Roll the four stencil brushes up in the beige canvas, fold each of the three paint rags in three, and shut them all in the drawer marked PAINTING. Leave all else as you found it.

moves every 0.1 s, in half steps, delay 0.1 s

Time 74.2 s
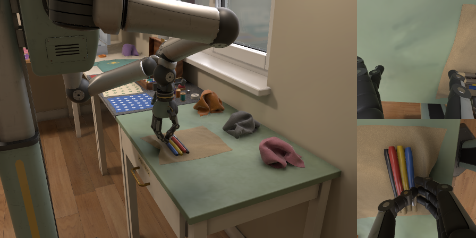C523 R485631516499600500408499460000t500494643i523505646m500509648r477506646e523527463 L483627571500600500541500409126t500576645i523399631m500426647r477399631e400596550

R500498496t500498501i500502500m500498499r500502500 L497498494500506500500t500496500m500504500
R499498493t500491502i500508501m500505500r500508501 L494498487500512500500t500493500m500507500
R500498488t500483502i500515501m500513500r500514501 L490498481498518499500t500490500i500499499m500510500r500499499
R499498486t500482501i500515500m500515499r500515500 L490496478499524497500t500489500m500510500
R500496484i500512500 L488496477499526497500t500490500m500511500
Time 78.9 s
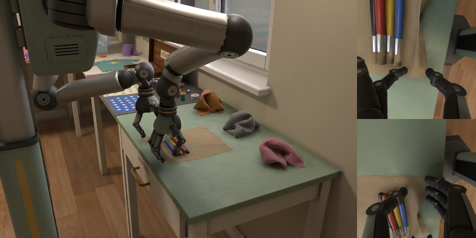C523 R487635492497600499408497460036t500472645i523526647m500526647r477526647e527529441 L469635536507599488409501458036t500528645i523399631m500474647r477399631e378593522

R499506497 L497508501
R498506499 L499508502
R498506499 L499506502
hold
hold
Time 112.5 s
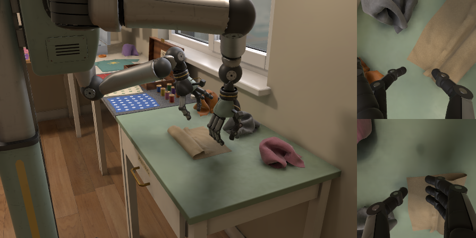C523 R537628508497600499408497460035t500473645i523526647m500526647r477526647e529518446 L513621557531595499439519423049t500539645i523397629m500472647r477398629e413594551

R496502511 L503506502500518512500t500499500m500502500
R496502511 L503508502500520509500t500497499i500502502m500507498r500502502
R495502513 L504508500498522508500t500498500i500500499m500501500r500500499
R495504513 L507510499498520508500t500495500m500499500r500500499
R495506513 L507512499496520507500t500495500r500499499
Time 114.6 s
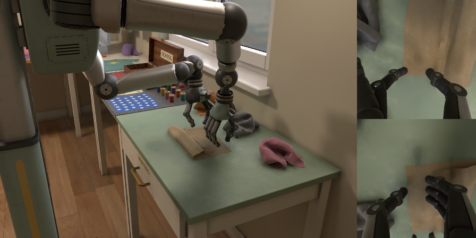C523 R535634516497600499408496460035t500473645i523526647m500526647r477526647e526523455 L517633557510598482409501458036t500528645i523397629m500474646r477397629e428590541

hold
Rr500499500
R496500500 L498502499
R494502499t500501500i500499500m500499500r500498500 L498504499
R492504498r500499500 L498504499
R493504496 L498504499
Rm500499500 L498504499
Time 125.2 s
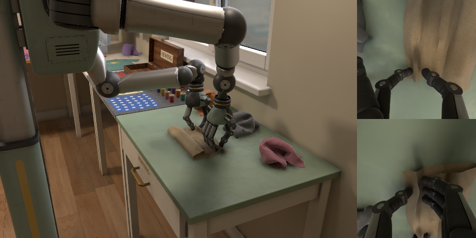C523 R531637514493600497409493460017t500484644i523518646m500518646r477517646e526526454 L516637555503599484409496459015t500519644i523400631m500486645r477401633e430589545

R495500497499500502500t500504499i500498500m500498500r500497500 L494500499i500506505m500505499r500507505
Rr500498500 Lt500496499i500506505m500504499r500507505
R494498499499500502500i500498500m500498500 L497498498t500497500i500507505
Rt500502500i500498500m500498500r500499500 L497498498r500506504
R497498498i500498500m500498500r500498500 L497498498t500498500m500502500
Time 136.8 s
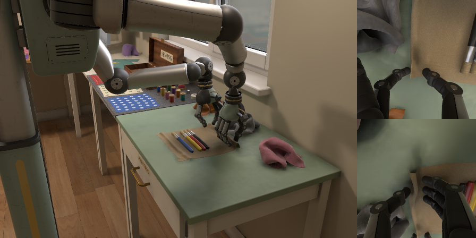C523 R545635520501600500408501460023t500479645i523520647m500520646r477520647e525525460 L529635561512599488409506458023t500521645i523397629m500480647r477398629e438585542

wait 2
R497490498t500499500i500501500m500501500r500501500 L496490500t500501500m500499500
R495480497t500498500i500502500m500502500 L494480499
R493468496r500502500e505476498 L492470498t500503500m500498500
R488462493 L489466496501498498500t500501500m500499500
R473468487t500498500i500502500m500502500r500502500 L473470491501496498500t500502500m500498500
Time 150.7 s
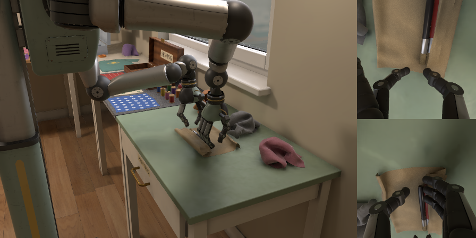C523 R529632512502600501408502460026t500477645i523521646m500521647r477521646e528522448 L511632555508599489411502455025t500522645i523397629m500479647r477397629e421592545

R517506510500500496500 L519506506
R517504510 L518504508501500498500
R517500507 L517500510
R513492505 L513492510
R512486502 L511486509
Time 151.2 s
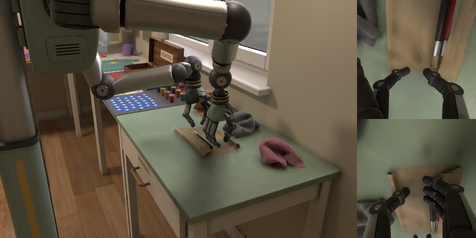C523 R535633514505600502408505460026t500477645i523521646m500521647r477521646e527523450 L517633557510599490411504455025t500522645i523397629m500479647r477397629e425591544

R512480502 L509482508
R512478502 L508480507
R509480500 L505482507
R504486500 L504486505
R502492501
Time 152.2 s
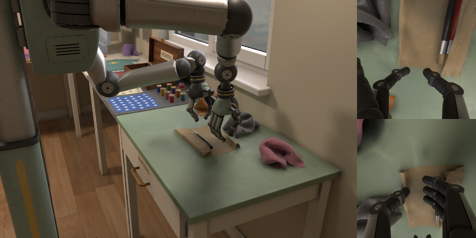C523 R539628515505600502408505460026t500477645i523521646m500521647r477521646e528519450 L520628560510599490411505455025t500522645i523397629m500479647r477397629e429589546

R449498513499500506500m500495500 L466494520501500494500
R437498515496500507500t500505500i500495500m500495500r500495500 L458492525502500492500
R433500517496500507500t500505500i500495500m500495500r500495500 L454492524502502492500
R433500517495500509500t500505500i500495500m500495500r500495500 L454494524502502492500
R436498516495500509500t500505500i500495500m500495500r500495500 L457494524500500491500
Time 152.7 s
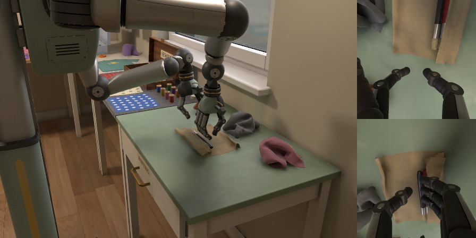C523 R524628519499600500408499460013t500484645i523514647m500514647r477514647e527521454 L510627566517598491411511456025t500522645i523397629m500479647r477397629e420593546

R438498516498500508500t500502500i500499500m500499500r500499500 L459494523499500493500
R447500512498500508500t500505498i500498499m500497499r500498499 L461496519501502494500
R461502508497500505500t500502500i500499500m500498500r500499500 L466496515503502495500
R476502505t500503499m500498499 L473496512502500497500
R490502501t500504498i500497499m500497499r500497499 L479498509
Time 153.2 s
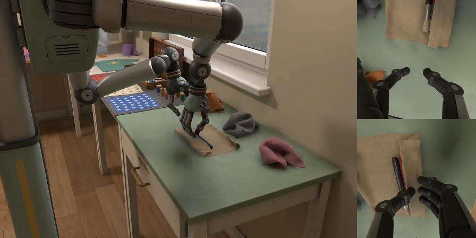C523 R510629523492600497409492460004t500488644i523511646m500510646r477511646e525524460 L500626571523597492411517457025t500522645i523397629m500479647r477397629e409595543

R496504500t500499500i500501500m500500501r500501500 L481498505501498498500
R498504499t500501500i500499500m500499500r500499500 L481498505
R499504497t500503499i500498499m500498499r500498499 L481498505502500497500
R498504499t500504499 L481500505
R498504499t500498501i500501500m500501500r500501500 L482498504501500498500
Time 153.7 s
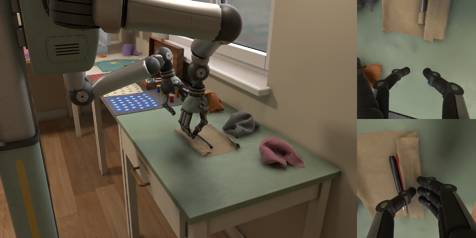C523 R510630523492600496409492460000t500491643i523509646m500508646r477509646e524525461 L495626573525596493412520456025t500522645i523397629m500479647r477397629e405596541

R498504499t500497502i500501501m500502501r500501501 L482498504501500498500
R499504497 L481500505501500498500
R498504499 L483498506502498497500
R498504499 L483498506
R498504499 L482498504501500498500
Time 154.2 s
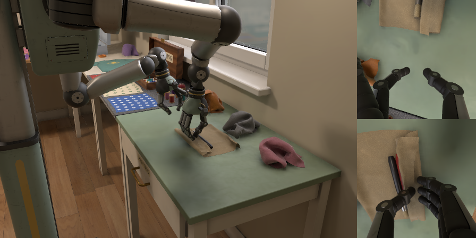C523 R510631523492600496409492460003t500489645i523510646m500510646r477510646e524526461 L491626575528596494413522456025t500522645i523397629m500479647r477397629e401596538

R498504499e499498506 L482498504
R498504499 L481498505501500498500
R499502497 L481500505502500497500
R499502497 L484498505
R499502497 L486498504
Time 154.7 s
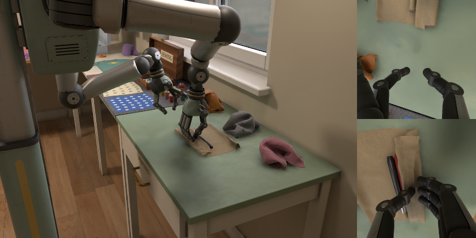C523 R509633523492600496409492460003t500489645i523510646m500510646r477510646e524526462 L486626577530595495414525456025t500522645i523397629m500479647r477397629e397596535

R500502500 L489498503501500498500
hold
R498500499
Rt500499500 L498498499
hold
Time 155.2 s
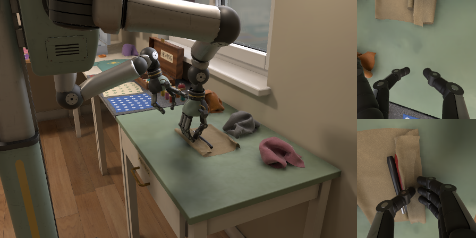C523 R510633523492600497409492460003t500489645i523510646m500510646r477510646e524526462 L484626577530595495414525456025t500522645i523397629m500479647r477397629e396596533

Rt500497500i500502500m500502500r500502500
R500500500t500496500
R503500499m500502500
R503500499t500494501i500503500m500504500r500503500
R504500500m500503500
R503500502501500498500t500492501i500504500m500504500r500504500
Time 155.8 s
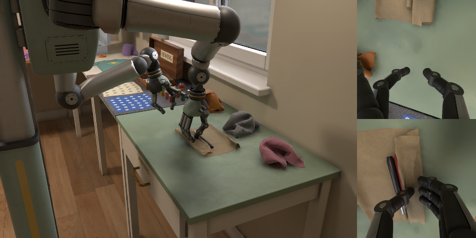C523 R510633523492600497409492460008t500486644i523512646m500512646r477512646e524526462 L484626577530595495414525456025t500522645i523397629m500479647r477397629e396596533

R502500501m500502500
R502498501t500492500i500505500m500504500r500505500
R503498499t500495500i500503500m500502500r500503500
R503498499501500498500t500493500i500505500m500505500r500505500
R504498500i500503500r500503500
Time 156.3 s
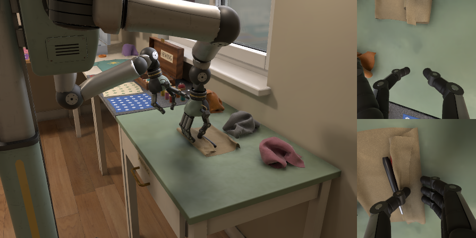C523 R511633524493600497409492460021t500478645i523517646m500517646r477517646e524526462 L484626577530595495414525456025t500522645i523397629m500479647r477397629e396596533

R503498502t500498500i500505500m500505500r500505500
R502498501501500498500
R502500501t500498500i500504500m500505500r500504500
R504500500m500503500
Rt500496500i500504500m500504500r500504500
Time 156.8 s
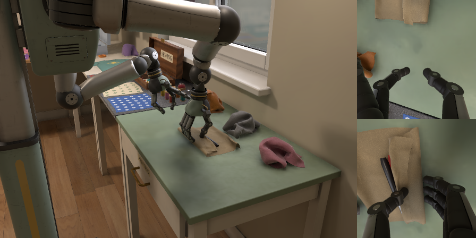C523 R513633524495600498408494460030t500474645i523523646m500522646r477523646e524526462 L484626577530595495414525456025t500522645i523397629m500479647r477397629e396596533

R502498501501500498500t500497500i500502500m500502500r500502500
R503498502t500494500i500505500m500504500r500505500
R504498500t500496500i500502500m500502500r500502500
R503498499t500493500i500505500m500505500r500505500
R503498499501500498500t500496500i500502500m500502500r500502500
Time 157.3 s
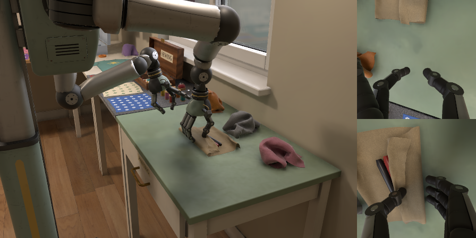C523 R514633525495600498408495460040t500470645i523527646m500527647r477527647e524526462 L484626577530595495414525456025t500522645i523397629m500479647r477397629e396596533

R503500502t500493500i500505500m500505500r500505500
Rt500494500
R500498500t500494500
hold
Rt500498500
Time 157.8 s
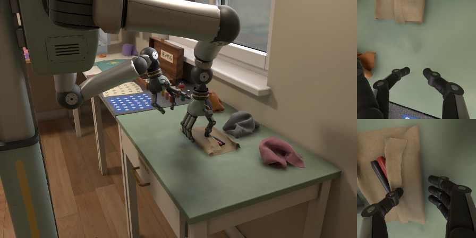C523 R515633525496600498408496460051t500463645i523532646m500532647r477532647e524526463 L484626577530595495414525456025t500522645i523397629m500479647r477397629e396596533

hold
Rt500501500
hold
R495498497499500502500t500502500
R491498495497500505500t500502500
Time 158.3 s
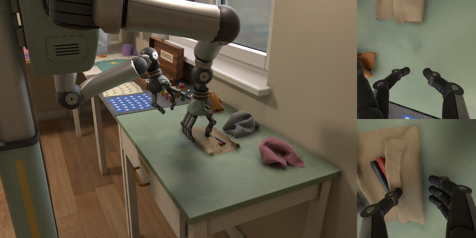C523 R515633525496600498408495460053t500462645i523533646m500532647r477533647e524526463 L484626577530595495414525456025t500522645i523397629m500479647r477397629e396596533

R486496492496500511500t500503500
R482494492494500515500
R482494492494500515500
R482494492494500515500
R482496492495500509500
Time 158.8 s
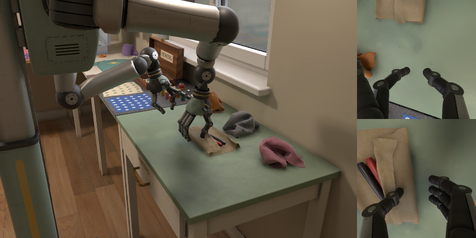C523 R511632523484599493410483461050t500465645i523533646m500532647r477533647e523526464 L484626577530595495414525456025t500522645i523397629m500479647r477397629e396596533

R480496491498500503500
R478498490
R478500490
R478500490
R480498491
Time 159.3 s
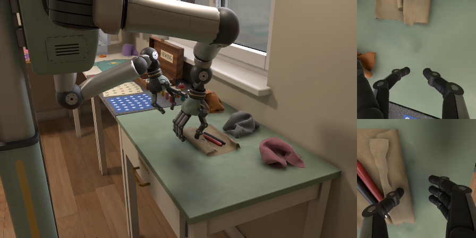C523 R505632521481598492410480461050t500465645i523533646m500532647r477533647e523527463 L484626577530595495414525456025t500522645i523397629m500479647r477397629e396596533

R480498491
R478500490
R478500490
R479500493
R482500495
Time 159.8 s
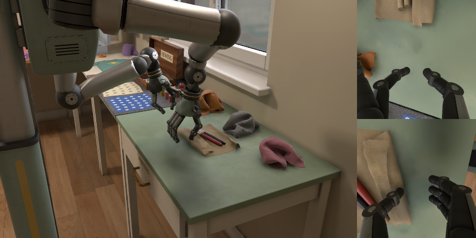C523 R500632519482598492410480461050t500465645i523533646m500532647r477533647e524528461 L484626577530595495414525456025t500522645i523397629m500479647r477397629e396596533

R487498495
R493498496
hold
hold
R505492503
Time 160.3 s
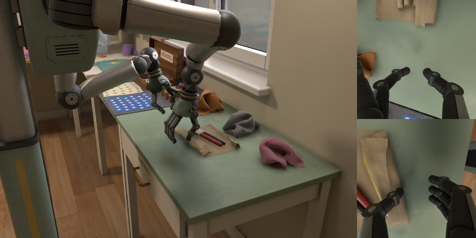C523 R498632518481598492410480461050t500465645i523533646m500532647r477533647e524528460 L484626577530595495414525456025t500522645i523397629m500479647r477397629e396596533

R511486509
R519484515
R529486519
R535492520
R537496521
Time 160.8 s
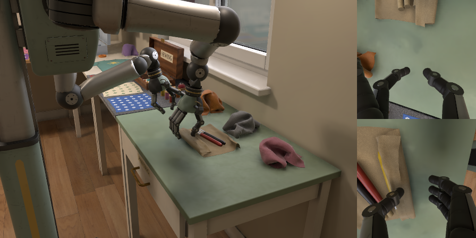C523 R503629522481598492410480461050t500465645i523533646m500532647r477533647e524526462 L484626577530595495414525456025t500522645i523397629m500479647r477397629e396596533

R535502520
R531506518500500500500
R519512511
R509514505
R503510499
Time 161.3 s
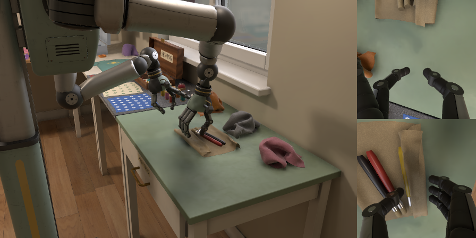C523 R511631527481598492410479461050t500465645i523533646m500532647r477533647e521526468 L484626577530595495414525456025t500522645i523397629m500479647r477397629e396596533

hold
hold
hold
R493498496
R488498493
R482498492
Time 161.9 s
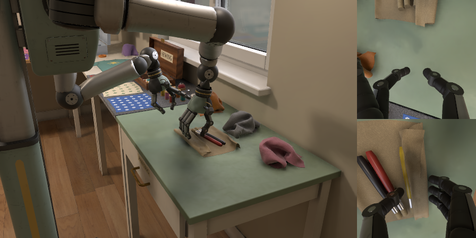C523 R511632526481598492410479461050t500465645i523533646m500532647r477533647e521527468 L484626577530595495414525456025t500522645i523397629m500479647r477397629e396596533

R478498490
R475500488e503496490
R476500486
R475498488
R475498488
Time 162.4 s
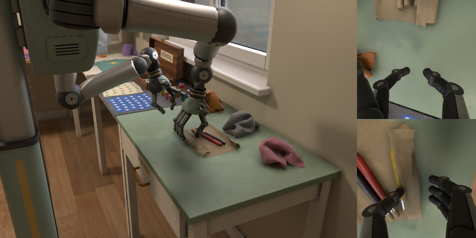C523 R506632524481598492410480461050t500465645i523533646m500532647r477533647e522527465 L484626577530595495414525456025t500522645i523397629m500479647r477397629e396596533

R475498488
R476500489
R475500488
R475500488
R476502489
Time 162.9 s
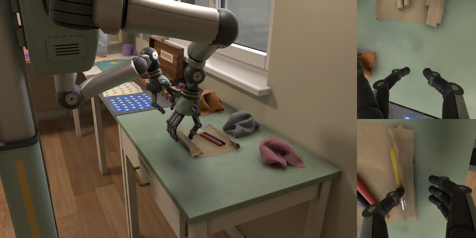C523 R499632521481598492410480461050t500465645i523533646m500532647r477533647e523528463 L484626577530595495414525456025t500522645i523397629m500479647r477397629e396596533

R476506489
R475508488
R477510487t500500501
R477510487
R477510487
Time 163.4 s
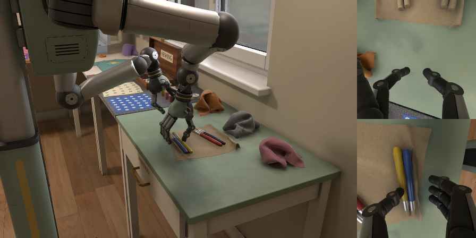C523 R493633518482598492410480461050t500465645i523533646m500532647r477533647e523530461 L484626577530595495414525456025t500522645i523397629m500479647r477397629e396596533

R480506491
R485504494
hold
R497500498
Rt500500499
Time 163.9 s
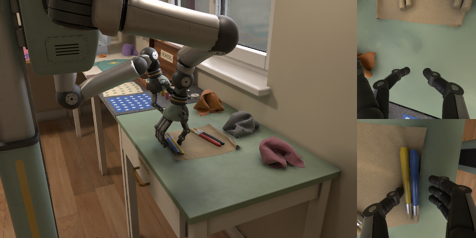C523 R489635517481598492410479461050t500465646i523533646m500532647r477533647e523532461 L484626577530595495414525456025t500522645i523397629m500479647r477397629e396596533

hold
R499498497
hold
hold
hold
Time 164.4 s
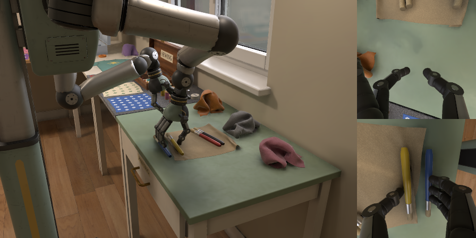C523 R489635516481598492410479461050t500465645i523533646m500532647r477533647e523532461 L484626577530595495414525456025t500522645i523397629m500479647r477397629e396596533

hold
hold
hold
hold
hold
